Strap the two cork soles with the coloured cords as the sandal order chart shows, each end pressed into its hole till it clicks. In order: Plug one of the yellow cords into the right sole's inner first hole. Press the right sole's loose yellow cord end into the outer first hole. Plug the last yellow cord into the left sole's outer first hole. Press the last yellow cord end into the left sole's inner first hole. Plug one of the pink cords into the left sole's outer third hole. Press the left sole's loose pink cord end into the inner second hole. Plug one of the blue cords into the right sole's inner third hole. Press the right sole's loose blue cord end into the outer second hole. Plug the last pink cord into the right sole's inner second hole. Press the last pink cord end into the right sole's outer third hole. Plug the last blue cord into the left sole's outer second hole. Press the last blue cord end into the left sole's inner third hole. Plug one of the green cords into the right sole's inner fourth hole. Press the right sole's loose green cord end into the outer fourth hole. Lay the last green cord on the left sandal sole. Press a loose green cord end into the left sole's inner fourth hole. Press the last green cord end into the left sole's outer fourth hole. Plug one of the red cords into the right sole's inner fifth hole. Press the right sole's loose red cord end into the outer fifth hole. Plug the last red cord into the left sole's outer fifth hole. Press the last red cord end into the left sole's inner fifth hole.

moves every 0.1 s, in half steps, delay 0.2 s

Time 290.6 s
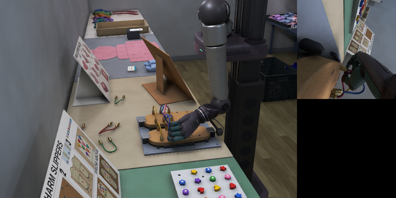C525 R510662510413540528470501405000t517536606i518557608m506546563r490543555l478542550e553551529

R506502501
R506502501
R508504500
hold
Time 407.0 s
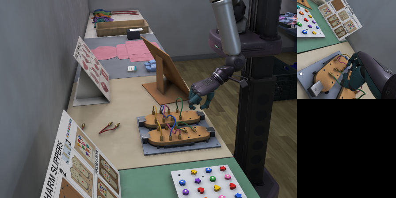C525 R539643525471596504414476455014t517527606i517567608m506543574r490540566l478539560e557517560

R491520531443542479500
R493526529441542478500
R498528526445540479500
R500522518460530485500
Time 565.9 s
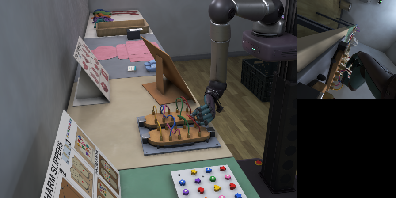C525 R537659530413534465538500407000t518536607i518558608m507543573r490540565l479539559e566553553

hold
Ri501495499
Rt500502500i501495499
Rt500504500i501495499
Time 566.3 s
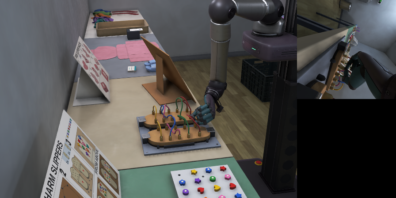C525 R537659530413534465538500407000t518537607i519554609m507543574r490540566l479539559e566553553

Rt500500499i500498499
Rt500507496i501492495m500500498r500501499l500500499
Rt501511493i502489492m500500497r500500497l501500497
Rm500500497
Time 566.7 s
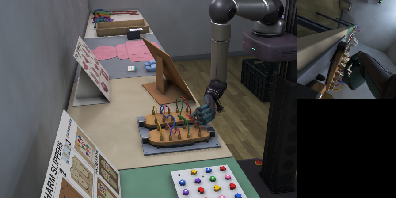C525 R537659530413534465538500407000t518537607i519553609m507543574r490540566l479539559e566552553

R502500502i502490494m500500497r500500497
R502504502m500500497r500500497l501501497
R502506502m500500497
R503508505t501511494i502489493m500500497r500500497
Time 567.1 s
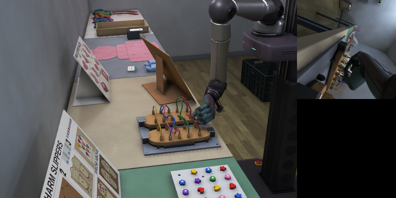C525 R537659530413534465538500407000t518538606i519552608m507544570r490540562l479539556e566553553

R503508505t501513493i502488492m500500497r500501497l500500498
R503510505t502515491i503486490m500500497l500500498
R503510505t502517490i503484489m500500497r500501498
R505512505t503519489i504483488m500500497r500501498l500501499
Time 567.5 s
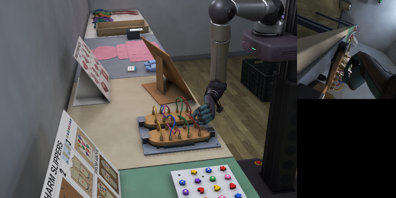C525 R537659530413534465538500407000t518538606i519552608m507544566r490541558l479540553e565553553

R505514505t503520487i504482486m500501498l500501499
R505516505r499501499
R503516505m500501499r499501499l500501499
hold
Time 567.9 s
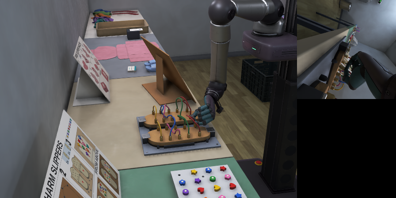C525 R537660530413534465538500407000t518539606i519552608m507544563r490542557l479541552e565554553

Rr500501499
hold
hold
R503510503
R504506501
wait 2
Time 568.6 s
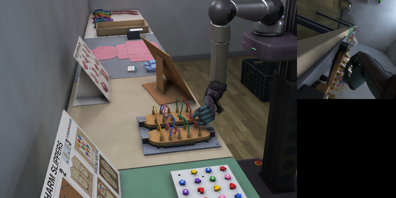C525 R537660530413534465538500407000t517539606i519552607m507545563r490543556l478542551e565554553

R503504505
R505506505
R505508505
R505510505
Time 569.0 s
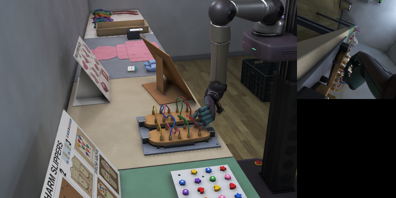C525 R537661530413534465538500407000t518539606i519552607m507545563r490543556l478542551e565555553

hold
hold
R503504503i504482487
R502500502t502514491i503487491m500500503r500499502l500499501
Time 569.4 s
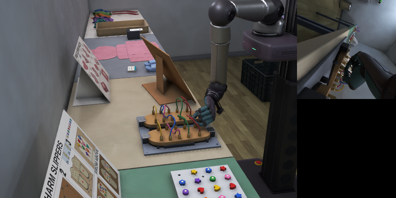C525 R537661530413534465538500407000t517539606i519552607m507545563r490543556l478542551e565555553

R503498503t501500498i500503498m499499506r500499503l501498506
R509496504t500491500i498513500m499499511r500498508l501498505
R519496508t500489500i498514500r500499505l500499504
R530490513500502500500t499488502i498513501m500500505
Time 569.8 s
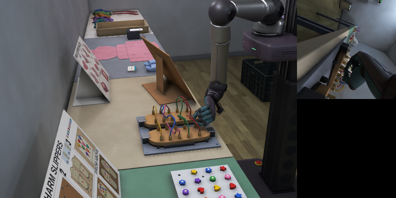C525 R537661530413534465537500407000t518538605i519554607m506544567r490542558l479540554e565554553

R538460521502518490500t500495501i500505501m500500502r500500502l500500502
R545426526506534481500t500499500i500500501
R543398528507550469500i500498500r500500502
R537390529507556461500r500500502l500500502
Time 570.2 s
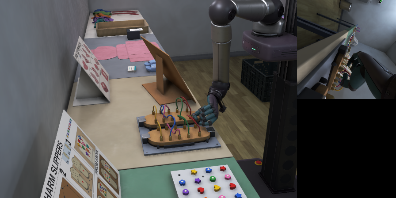C525 R541659532413536467535500406014t517526607i517568608m506544574r490541563l478539557e566553553

R525390526502558453500
R517398524499556449500
R508416520496554444500
R502436519496548446500l501500500
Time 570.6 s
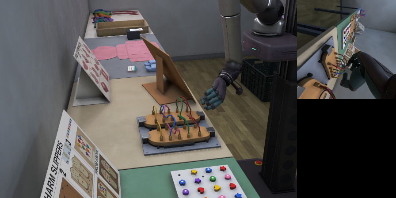C525 R547640537418557498501499400013t517527606i517566608m506543574r490540566l478539559e575518562

R499462512496534460500
hold
R502494502
hold
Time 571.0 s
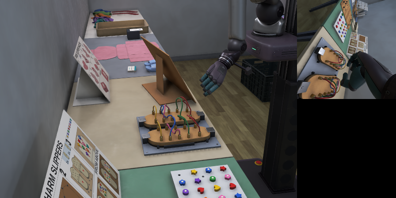C525 R548631541439578515476500403012t517528606i517566608m506543574r490540566l479539559e583502574

hold
hold
Rt504502501i500502501m500500501
Rt525514503i498516509m499501515r500499507l500500501
Rt543532496i500548507m498530546r498507532l499500516
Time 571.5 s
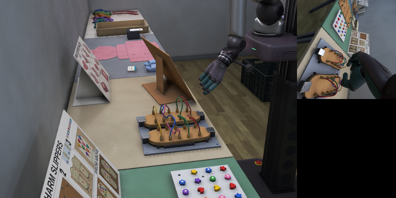C525 R548631541440579516475500403012t517528606i517566608m506543574r490540566l479539559e583501574

Rt544549482i507567492m498583543r494547553l493521540
Rt523556470i510556482m499601514r490592534l483564537
R502498502498500500500t497550468i509530482m500577486r490593501l480578512
Rt487530480i505510491r499556482l487558490
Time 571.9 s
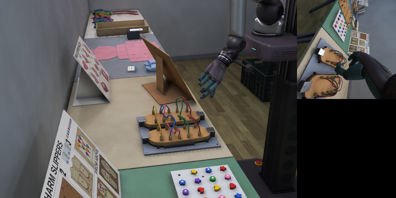C525 R548631541440579516475500403030t566564600i520624612m504595627r485562613l477547590e583501574

Rt491511493i502502498m500507494l497523487
Rt497496507i502494506m500477514r503493505l500504497
Rt494488514i502481516m501420512r505446517l502482510
Rt485482518i502475519m501396473r507406491l511438507
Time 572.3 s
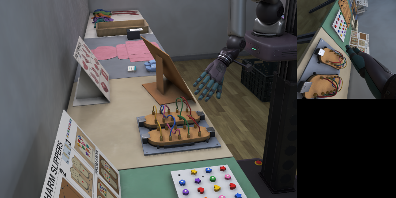C525 R548631541441579515475500403027t559603574i527642599m504647608r481638604l460617591e583501574

Rt477481514i502480513m501421445r507413452l517422475
Rt480489506m500469449r503453443l513444455
Rt490495502i500492504l508481458
Rt497498501m500500493l503500481
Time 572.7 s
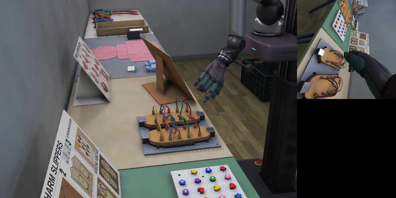C525 R548631541441579516475500403000t544586593i529618617m505543591r489546598l470557598e583501574

Rt500497501m500501495r500501494l501500494
R488496510505496497500l501500498
R464490523512486490500t499498500m500501497
R439484536518476485500
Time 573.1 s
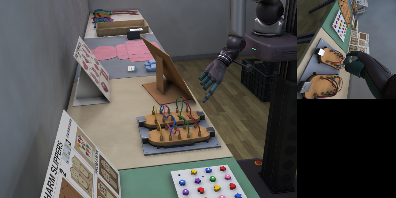C525 R548631541441579515475500403000t533580595i529610621m505540566r490537561l478537555e583501574

R425482543521470480500
R422482546523468480500
R420484546525468479500
R420488546525468481500
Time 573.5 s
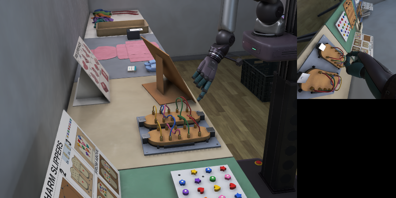C525 R539629546446582516488511401000t533578595i529610621m505540564r490537559l478537555e581497588

R421492544525470481500
R421496542523470480500
R424498537523470480500e434566614
R430504532523470480500
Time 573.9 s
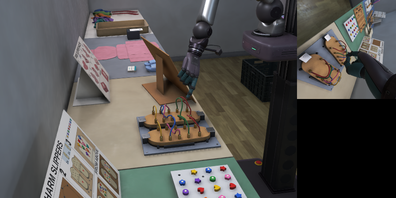C525 R525628553452586519509526404000t533578595i529610621m505540564r490537559l478537555e571501609

R435508525523468480500
R443516516523468478500
R450522512523468478500
R460530506523470480500
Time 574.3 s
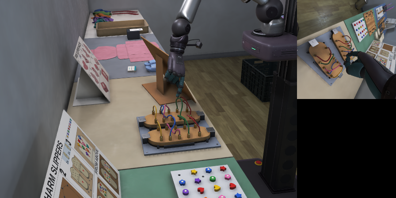C525 R513629558458588522529537412000t533578595i529610621m505540564r490537559l478537555e561513621

R469538499520472482500
R479546495518478485500
R488556497
R496560499505494497500
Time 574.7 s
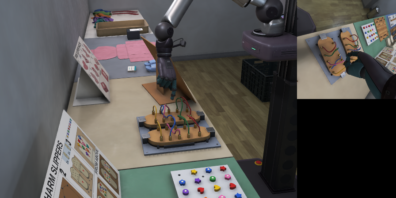C525 R506634558464589527548542423000t533578595i529610621m505540564r490537559l478537555e554525617

R502558502
R503548503
R502538502
R502526502
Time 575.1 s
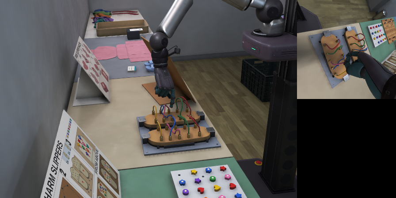C525 R505643558466589529553544427000t533578595i529610621m505540564r490537559l478537555e551530615

hold
hold
hold
hold
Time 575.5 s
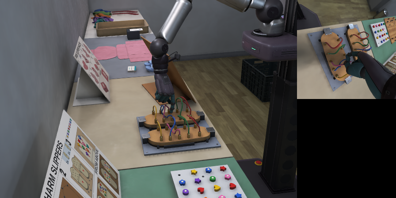C525 R505649558465589529553544427000t533578595i529610621m505540564r490537559l478537555e549534614

hold
hold
R504498501
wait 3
R504502499
R507504497
R507508495
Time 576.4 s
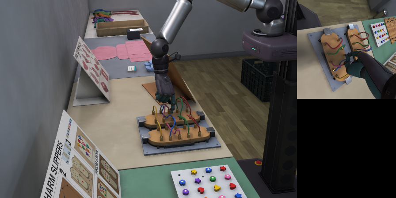C525 R506649558465589528553544427000t533578595i529610621m505540564r490537559l478537555e550534614

R505510497
R502510498
R502508500
R502508502
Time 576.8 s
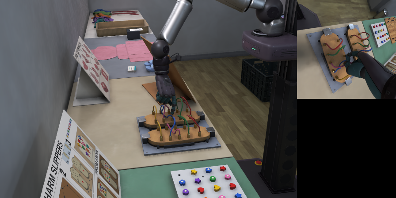C525 R506650557465589529553544427000t533578595i529610621m505540564r490537559l478537555e549534613

R503508503
hold
hold
hold
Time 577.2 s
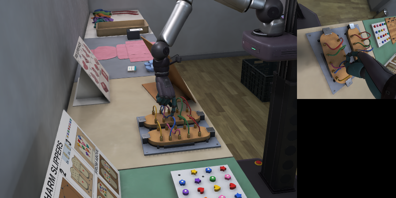C525 R506651557465589528553543427000t533578595i529610621m505540564r490537559l478537555e549535613

R501504504
R501508504
R499510504
hold
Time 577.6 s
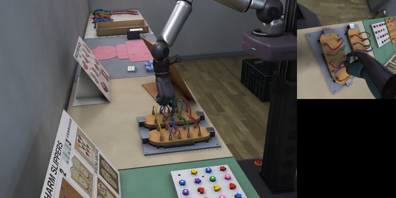C525 R506652557466590528553543427000t533578595i528609622m505540564r490537559l478537555e549536613

R501508504
R503508505
R503508503
Ri501502500
hold
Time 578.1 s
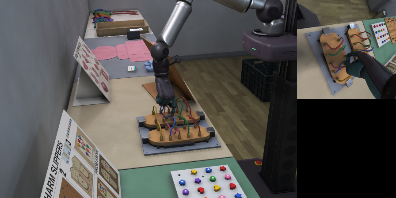C525 R506652557466590527553542426000t533578595i528609622m505540564r490537559l478537555e548536613

Ri501502499
R501506504i501502499
hold
hold
R501502504i501502499
